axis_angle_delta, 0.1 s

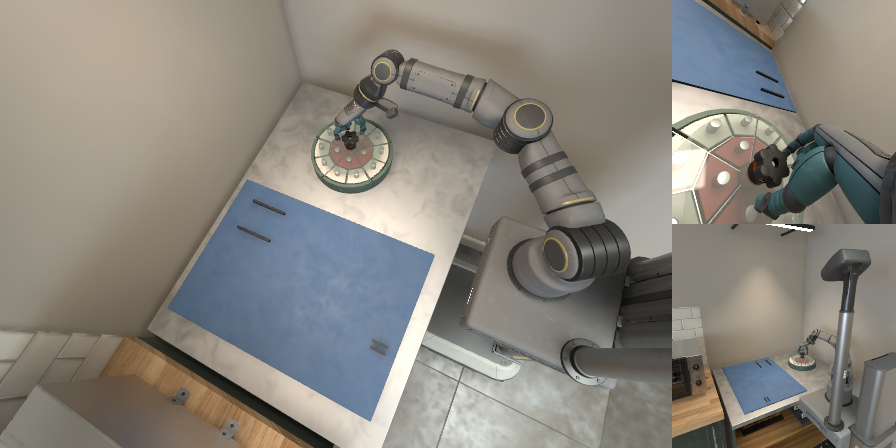R 618 -165 104, 0 0 -100, 77 63 0, 37, tips 13 5 104, 12 72 105, 5 37 62. Base. Camera 342 320 855, 24 -28 -93, -90 -43 -10

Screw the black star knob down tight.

position: -0.3 1.0 0.0; rotation: 0.32 -0.89 -0.32 0.1; gripper: 3.8; thumb: 0.0 0.0 0.0; index: 0.0 0.0 0.0; middle: 0.0 0.0 -0.1
base: 0.0 0.0 0.0
